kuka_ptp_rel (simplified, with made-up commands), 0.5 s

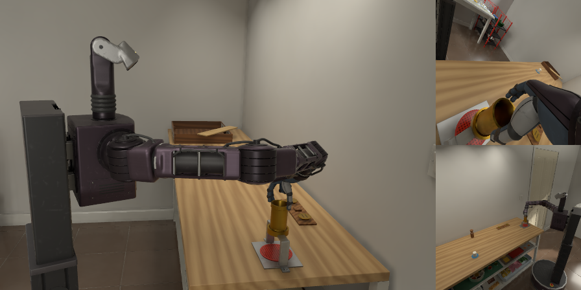R joints 96 45 -103 70 134 -75 -80, 531 -191 182, 0 0 -100, -11 99 0, 62, tips 13 2 105, 20 76 105, 5 77 106, -9 34 55, -18 32 50. Torso joints 679. Base. Camera -157 -1006 627, 48 84 -25, 87 -48 4

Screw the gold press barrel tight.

PTP_REL {A1 -0.25, A2 -0.04, A3 0.03, A4 -0.17, A5 -0.04, A6 0.08, A7 -0.21}
